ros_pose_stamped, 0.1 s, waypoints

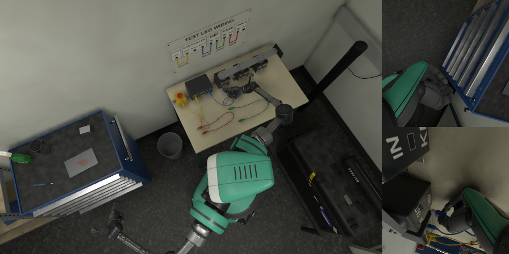R 380 -590 39, 89 46 -3, -3 -2 -100, 1, tips 18 36 124, 16 58 125, 7 45 62, -10 43 56, -22 42 51. L 519 458 194, 64 -63 -45, 6 -54 84, 13, tips 15 -27 124, 15 -67 125, 6 -43 74, -10 -40 66, -22 -39 60. Base. Camera 75 167 1620, 22 -23 -95, -84 -54 -6
right_pose: {position: {x: 0.3799, y: -0.5898, z: 0.0386}, orientation: {x: -0.615, y: 0.373, z: -0.361, w: 0.594}}
right_gripper: {position: 0.0005}
right_thumb: {thumb_x: 0.0181, thumb_y: 0.0360, thumb_z: 0.1237}
right_index: {index_x: 0.0157, index_y: 0.0581, index_z: 0.1254}
right_middle: {middle_x: 0.0068, middle_y: 0.0450, middle_z: 0.0625}
right_ring: {ring_x: -0.0099, ring_y: 0.0433, ring_z: 0.0558}
right_little: {little_x: -0.0217, little_y: 0.0418, little_z: 0.0510}
left_pose: {position: {x: 0.5187, y: 0.4576, z: 0.1936}, orientation: {x: 0.831, y: 0.185, z: 0.284, w: 0.440}}
left_gripper: {position: 0.0127}
left_thumb: {thumb_x: 0.0151, thumb_y: -0.0274, thumb_z: 0.1238}
left_index: {index_x: 0.0150, index_y: -0.0666, index_z: 0.1255}
left_middle: {middle_x: 0.0065, middle_y: -0.0435, middle_z: 0.0738}
left_ring: {ring_x: -0.0100, ring_y: -0.0400, ring_z: 0.0659}
left_little: {little_x: -0.0216, little_y: -0.0389, little_z: 0.0598}
base: {forward: 0.0000, left: 0.0000, turn_left: 0.000}

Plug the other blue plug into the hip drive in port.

right_pose: {position: {x: 0.3800, y: -0.5899, z: 0.0389}, orientation: {x: -0.615, y: 0.374, z: -0.361, w: 0.593}}
right_gripper: {position: 0.0000}
right_thumb: {thumb_x: 0.0177, thumb_y: 0.0453, thumb_z: 0.1206}
right_index: {index_x: 0.0178, index_y: 0.0471, index_z: 0.1213}
right_middle: {middle_x: 0.0067, middle_y: 0.0450, middle_z: 0.0629}
right_ring: {ring_x: -0.0101, ring_y: 0.0427, ring_z: 0.0555}
right_little: {little_x: -0.0211, little_y: 0.0408, little_z: 0.0523}
left_pose: {position: {x: 0.5186, y: 0.4572, z: 0.1937}, orientation: {x: 0.831, y: 0.185, z: 0.284, w: 0.440}}
left_gripper: {position: 0.0133}
left_thumb: {thumb_x: 0.0146, thumb_y: -0.0273, thumb_z: 0.1238}
left_index: {index_x: 0.0148, index_y: -0.0663, index_z: 0.1254}
left_middle: {middle_x: 0.0064, middle_y: -0.0436, middle_z: 0.0740}
left_ring: {ring_x: -0.0100, ring_y: -0.0401, ring_z: 0.0661}
left_little: {little_x: -0.0214, little_y: -0.0389, little_z: 0.0598}
base: {forward: 0.0000, left: 0.0004, turn_left: 0.001}
